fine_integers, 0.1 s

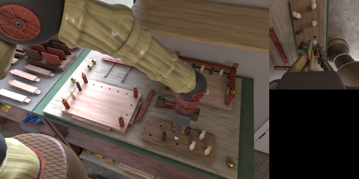R 254 -539 949, 1 0 -100, -97 26 -1, 11. Camera -94 -439 1623, 62 11 -77, 11 -99 -5
25404,-53920,94865,-19106,24901,-113,1103

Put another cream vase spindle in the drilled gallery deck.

27631,-50619,97663,-19088,24893,-46,3
